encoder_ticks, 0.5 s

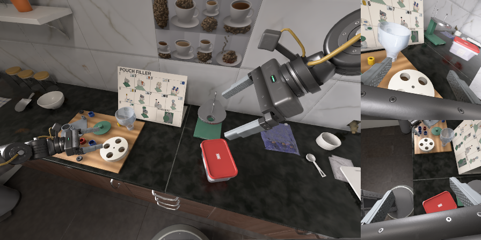R joints 103 45 -54 144 -71 22 -59, 364 -117 466, 15 62 -77, 99 -13 9, 110. L joints 26 64 -48 81 -25 44 -132, 528 375 139, 44 -86 -26, -87 -48 11, 110. Torso joints 865. Base. Camera 128 -1 708, 66 -1 -75, -1 -100 0
3220,2565,1435,3682,1237,2296,1379,110,2346,2776,1502,2972,1767,2547,544,110,865,0,0,2048

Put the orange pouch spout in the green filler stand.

3219,2566,1435,3683,1237,2296,1379,110,2520,2807,1318,3007,1736,2273,815,110,865,0,0,2048
